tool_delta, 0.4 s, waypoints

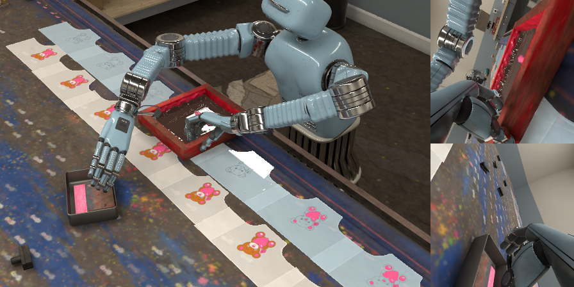R -304 1054 1242, -49 87 -3, 1 -3 -100, 108, tips 17 24 127, 25 159 125, 6 159 125, -11 160 120, -28 159 100. L -56 1107 1431, -46 86 -24, 61 11 -78, 18, tips 16 -71 128, 25 -105 128, 7 -105 128, -11 -107 123, -28 -102 106. Camera 1139, -1 61 79, 100 1 0

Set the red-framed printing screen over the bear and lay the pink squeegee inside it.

R492524501490503481500t500495499i499501500m500500500r500500500l500500500 L501501502499500500485t502478492i498515496m499508497r500503500l500499500
